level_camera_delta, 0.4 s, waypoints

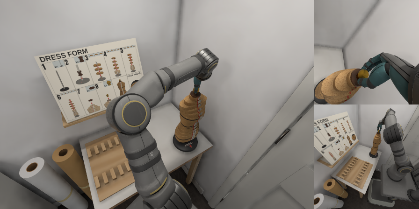R 182 409 561, -1 100 0, 35 0 94, 21, tips 12 18 104, 20 51 105, 6 52 106. Base. Camera 830, 0 67 74, 100 0 0

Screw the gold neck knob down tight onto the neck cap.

R502500500499603499485t502517496i499493497m499492496 B500500500
